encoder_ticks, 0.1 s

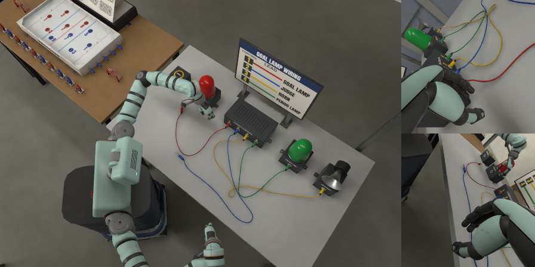R joints 105 94 -69 95 -71 96 87, 519 -297 142, 4 1 -100, 0 100 1, 28, tips 13 19 104, 18 60 105, 4 60 106. L joints 84 92 -45 102 127 -81 15, 570 312 115, -2 7 -100, -75 66 6, 28, tips 13 -19 105, 17 -60 106, 3 -60 106. Torso joints 98. Base. Camera 503 -423 1526, 2 41 -91, 99 -10 -3
3241,3123,1257,3130,1239,3142,3033,28,13,19,104,18,60,105,4,60,106,3001,3099,1533,3213,3498,1123,2221,28,13,-19,105,17,-60,106,3,-60,106,98,0,0,2048

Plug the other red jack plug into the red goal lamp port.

3241,3123,1257,3130,1238,3142,3034,28,13,19,104,18,59,105,4,60,105,2938,3236,1543,3301,3532,1186,2207,28,12,-19,105,17,-60,106,4,-60,106,98,0,0,2048
